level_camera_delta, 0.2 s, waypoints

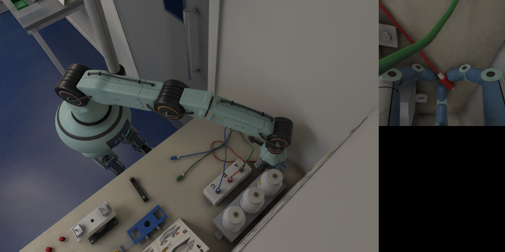R 267 922 361, 9 100 -1, 92 -8 37, 21, tips 0 -19 132, 16 9 133, -16 9 133. Base. Camera 922, -5 86 51, 100 5 0

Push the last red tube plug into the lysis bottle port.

R501504500500500500494t500503501i497498500m503498500
